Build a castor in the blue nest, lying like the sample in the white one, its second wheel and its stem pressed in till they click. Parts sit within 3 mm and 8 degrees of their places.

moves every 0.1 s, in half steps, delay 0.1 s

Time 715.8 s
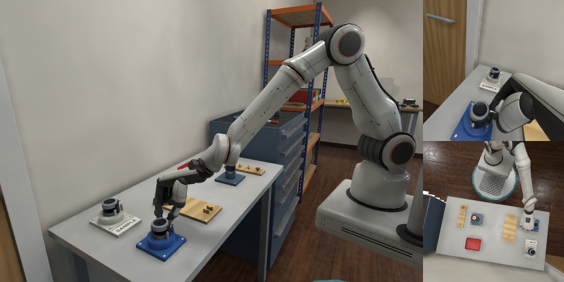C515 R462607415473593474418493557000t515555675i523581678m509564589r485561579l469560572e585483427

R507502502t502505498i501494498
R507502502498498501500t499499500i500501500
Rt499498500i500501500
R504500500t499497500i500501499
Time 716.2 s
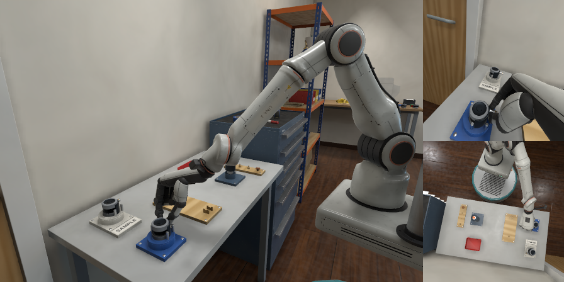C515 R462607415473592473418492556000t516554675i522583678m509564589r485561579l469560572e585482428

Rt500497500i500501499
Rt501492501i499505500m500499502r500499502l500499502
R504498505t504484501i499512500m500501505
R510494513t505481501i499516500m500500507r500497508l501497507
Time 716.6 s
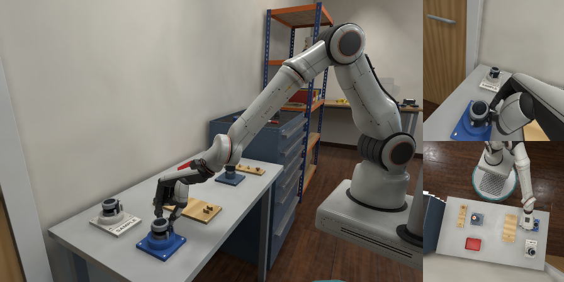C515 R462607415473592473417493556003t515550675i522586677m509564590r485561580l469559572e586482428

R516486524t505485501i499510500m500499505r500498505l502496506
R523462532500504504500t505489501m500496507r501496506l501498507
R528440538500508506500t502497501m500498506r501498505l501499505
R525426537501508508500t500501500m500500507l500501504
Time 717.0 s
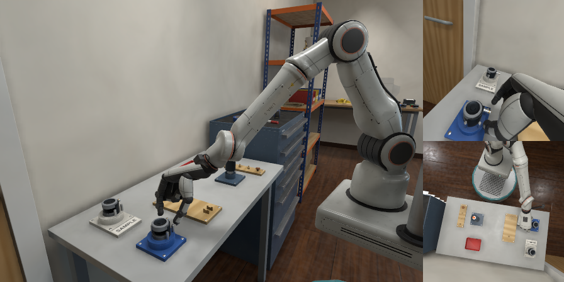C515 R465604420472592473418492557029t521531676i521600678m509562598r486557587l469555580e590480430

R522426530501506508500t499503500m500500503r500500503l501500502
R517434521500506506500m500501503r499501502
R513446516500504506500r499501502l500500501
R509464512500502504500
